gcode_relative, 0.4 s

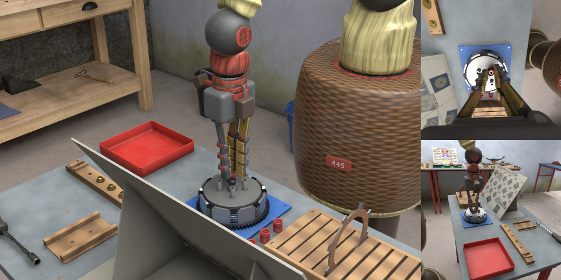R 454 -129 88, -1 0 -100, -98 17 1, 17. Camera 1154 331 620, -71 -51 -49, -57 82 -3

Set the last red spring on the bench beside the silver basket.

G91 G1 X-3.1 Y9.1 Z32.2 A0.0 B0.0 C0.0 S11.9
